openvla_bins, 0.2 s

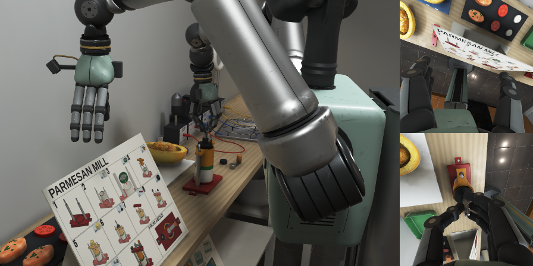R 20 -19 1703, 7 97 23, 93 2 -35, 6, tips 0 -12 144, 23 5 145, 0 12 147, -23 8 145. L -213 -19 1088, -5 95 30, 7 -30 95, 126, tips 0 76 145, 23 -74 147, 0 -74 147, -23 -74 147. Base. Camera 697, 5 -95 -30

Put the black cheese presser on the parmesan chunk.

128 132 129 128 129 126 0 128 128 128 128 128 128 128 128 128 128 128 128 128 128 128 128 128 128 255 128 128 128 128 128 128 128 128 128 128 128 128 128 128 128
